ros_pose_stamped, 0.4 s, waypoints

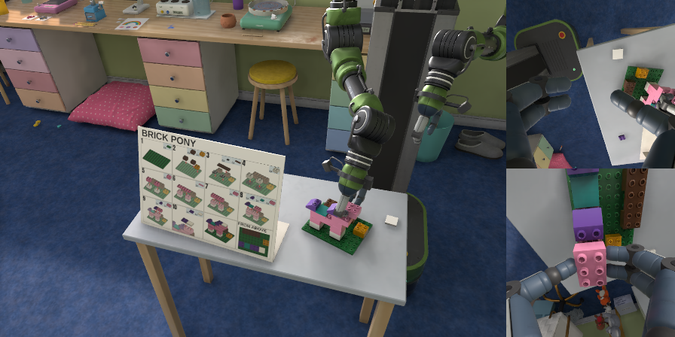R 537 -100 122, -1 1 -100, -94 34 1, 27, tips 0 -22 129, 12 22 130, -12 22 130. L 347 51 243, -1 0 -100, 94 -34 -1, 43, tips 0 31 130, 12 -29 131, -12 -29 131. Base. Camera 1244 -96 848, -72 -26 -65, -30 95 -5
right_pose: {position: {x: 0.5368, y: -0.1004, z: 0.1220}, orientation: {x: 0.575, y: -0.818, z: -0.006, w: 0.003}}
right_gripper: {position: 0.0270}
right_thumb: {thumb_x: 0.0000, thumb_y: -0.0219, thumb_z: 0.1287}
right_index: {index_x: 0.0115, index_y: 0.0222, index_z: 0.1304}
right_middle: {middle_x: -0.0115, middle_y: 0.0223, middle_z: 0.1301}
left_pose: {position: {x: 0.3466, y: 0.0513, z: 0.2434}, orientation: {x: -0.819, y: -0.574, z: 0.002, w: 0.001}}
left_gripper: {position: 0.0432}
left_thumb: {thumb_x: 0.0000, thumb_y: 0.0310, thumb_z: 0.1298}
left_index: {index_x: 0.0115, index_y: -0.0292, index_z: 0.1307}
left_middle: {middle_x: -0.0115, middle_y: -0.0294, middle_z: 0.1310}
base: {forward: 0.0000, left: 0.0000, turn_left: 0.000}

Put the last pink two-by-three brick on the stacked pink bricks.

right_pose: {position: {x: 0.5368, y: -0.1010, z: 0.1103}, orientation: {x: 0.568, y: -0.823, z: -0.006, w: 0.003}}
right_gripper: {position: 0.0126}
right_thumb: {thumb_x: 0.0000, thumb_y: -0.0169, thumb_z: 0.1265}
right_index: {index_x: 0.0115, index_y: 0.0181, index_z: 0.1287}
right_middle: {middle_x: -0.0115, middle_y: 0.0174, middle_z: 0.1283}
left_pose: {position: {x: 0.3465, y: 0.0512, z: 0.2434}, orientation: {x: -0.816, y: -0.578, z: 0.006, w: 0.000}}
left_gripper: {position: 0.0425}
left_thumb: {thumb_x: 0.0000, thumb_y: 0.0310, thumb_z: 0.1297}
left_index: {index_x: 0.0115, index_y: -0.0289, index_z: 0.1309}
left_middle: {middle_x: -0.0115, middle_y: -0.0297, middle_z: 0.1311}
base: {forward: -0.0001, left: 0.0000, turn_left: 0.000}
